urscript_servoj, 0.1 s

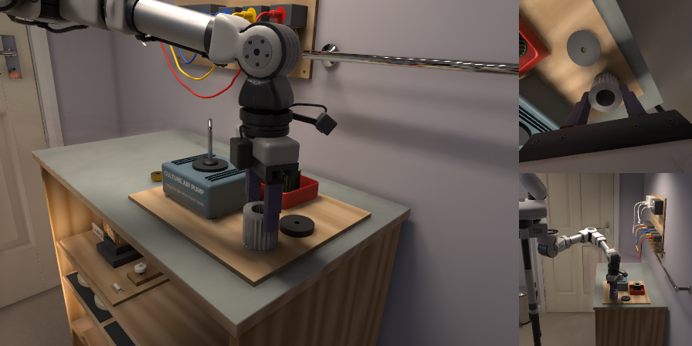R joints -37 95 101 122 92 79 -49, 616 -159 60, 1 0 -100, -58 -81 0, 52. Torso joints 652. Camera 211 -383 294, 82 46 -35, 51 -86 4
servoj([-0.6470, 1.6533, 1.7541, 2.1302, 1.6032, 1.3714, -0.8565])
rq_move(134)
set_torso([0.652])

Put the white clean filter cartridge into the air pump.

servoj([-0.6514, 1.6685, 1.7298, 2.1350, 1.5781, 1.3838, -0.8540])
rq_move(147)
